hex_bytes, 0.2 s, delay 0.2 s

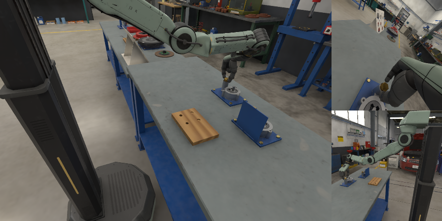R 346 420 879, 0 100 0, -25 0 97, 18, tips 19 30 148, 20 82 150, 8 53 89, -14 48 79. Base. Camera 518, 1 60 80, 100 -1 0

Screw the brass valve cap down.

800800800800802857F158008137FE8017D4801800800800800800800800800800
